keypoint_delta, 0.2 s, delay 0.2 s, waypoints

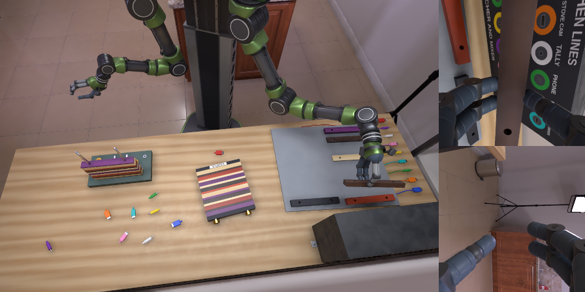R -719 954 809, -90 26 -36, -24 -97 -10, 34, tips 0 -26 146, 12 25 146, -12 25 146. L 548 865 314, 1 70 -71, -6 -71 -70, 22, tips 0 19 144, 12 -20 146, -12 -20 146. Base. Camera 1923, 0 88 47, 100 0 0

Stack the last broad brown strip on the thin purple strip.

R500500500499496499501504500t500500499i500500499m500500499 L398443456533413466535404426t500481492i500517494m500516494 B500500500
